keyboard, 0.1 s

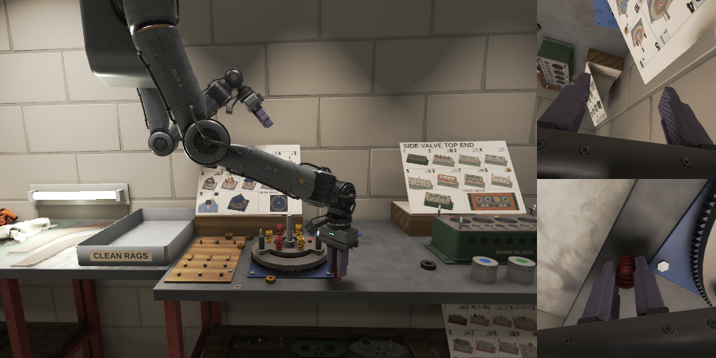R 178 383 735, 0 100 0, -60 0 80, 21. L -4 -13 1172, 60 79 8, -14 0 99, 76. Base. Camera 419, 0 18 98, 100 2 0

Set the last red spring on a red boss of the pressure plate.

R> r20 w1 x21
